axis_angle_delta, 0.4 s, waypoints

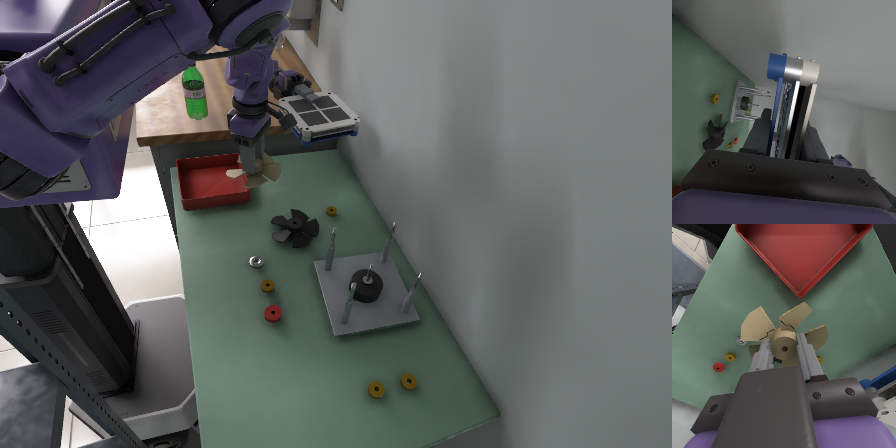R 353 33 173, 0 -1 -100, 51 86 0, 36. L 529 210 203, 44 -90 -1, 1 -1 100, 36. Base. Camera 288 -655 696, 27 64 -71, 96 -27 13

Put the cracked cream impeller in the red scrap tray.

right position: -8.1 11.1 -8.2; rotation: 0.95 -0.30 0.13 0.4; gripper: 2.6
left position: 0.0 0.0 0.1; rotation: -0.96 -0.28 -0.05 0.3; gripper: 0.0
base: 0.0 0.0 0.0
